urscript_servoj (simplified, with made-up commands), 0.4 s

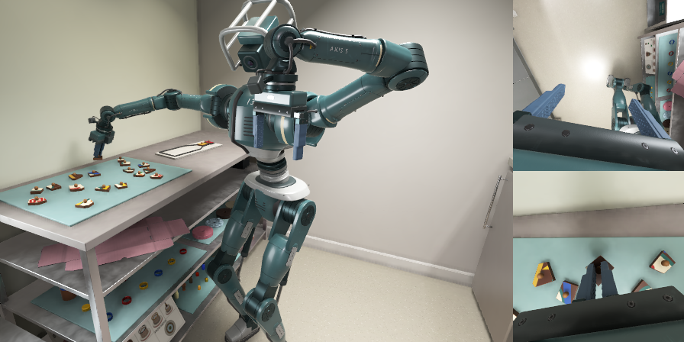R joints 100 81 -114 66 -99 59 43, 443 -701 943, 24 -32 -92, -80 -60 -1, 10. L joints 9 120 11 115 126 -95 27, 318 375 1180, 0 0 -100, 0 -100 0, 110. Torso joints 416. Base. Camera 755 809 1335, -62 -71 -32, -76 65 3
right: servoj([1.7390, 1.4172, -1.9818, 1.1491, -1.7218, 1.0361, 0.7440])
right: rq_move(231)
left: servoj([0.1566, 2.0971, 0.1950, 2.0024, 2.1959, -1.6516, 0.4704])
left: rq_move(0)
set_torso([0.416])
set_base([0.000, 0.000, 0.0000])

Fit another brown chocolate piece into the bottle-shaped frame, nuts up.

right: servoj([1.7694, 1.5212, -1.9563, 1.3084, -1.8834, 1.1826, 1.1120])
right: rq_move(237)
